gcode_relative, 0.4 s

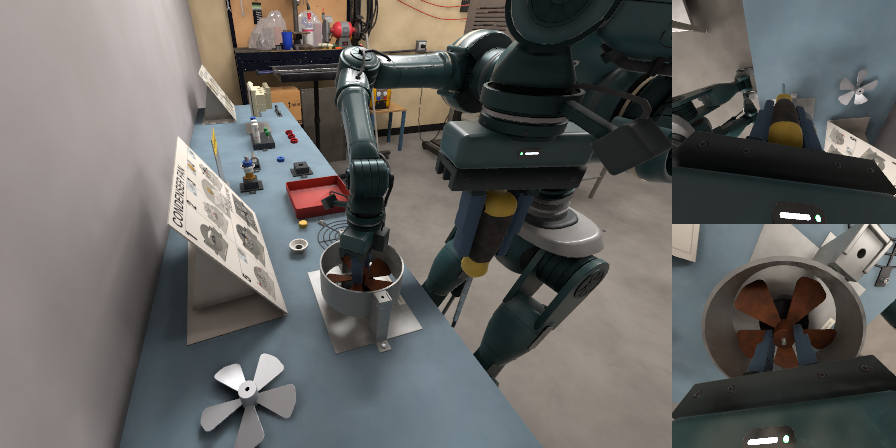R 444 43 80, 1 -1 -100, -72 -70 0, 27. L 411 270 312, 0 0 -100, 96 -28 0, 29. Base. Camera 637 464 508, -26 -79 -56, -95 32 0

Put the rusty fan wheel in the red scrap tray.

T1 G91 G1 X0.2 Y0.2 Z14.8 A0.0 B0.0 C0.0 S0.0
T2 G91 G1 X0.0 Y0.0 Z0.0 A0.0 B0.0 C0.0 S0.0
